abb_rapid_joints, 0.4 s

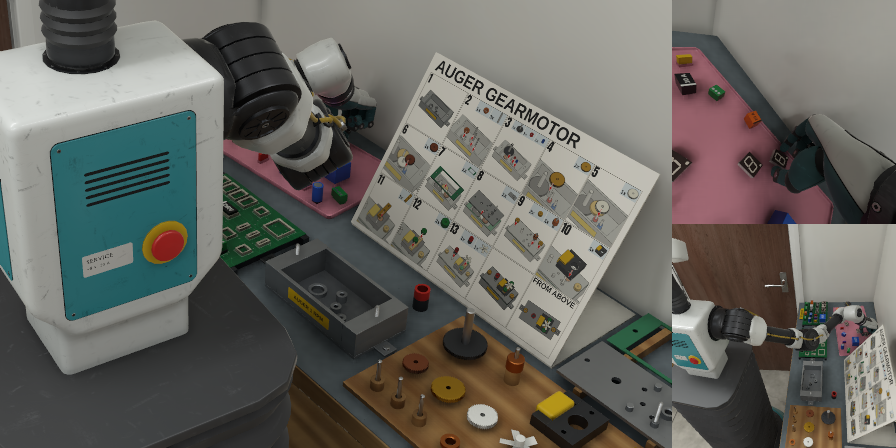R joints 30 36 45 5 -54 47, 477 -653 24, 0 0 -100, 48 -88 0, 14, tips 15 27 124, 15 67 125, 7 43 73, -10 41 65, -21 39 59. Torso joints 447. Base. Camera -884 334 1039, 66 -48 -58, -55 -83 6
MoveAbsJ [29.8,36.0,45.5,4.6,-53.8,47.0], vmax, fine, tool0;
g_MoveTo 13.7;
Set_thumb [15.0,26.8,124.1];
Set_index [15.0,67.4,125.5];
Set_middle [6.6,43.5,73.3];
Set_ring [-9.5,40.6,65.2];
Set_little [-21.2,39.3,58.9];
Set_torso [447.3];
Set_base [0.0,0.0,0.0];

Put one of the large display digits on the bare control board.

g_MoveTo 5.2;
Set_thumb [15.0,32.5,124.1];
Set_index [15.6,59.8,125.6];
Set_middle [6.6,43.6,73.9];
Set_ring [-9.5,40.6,65.4];
Set_little [-21.1,38.9,59.2];
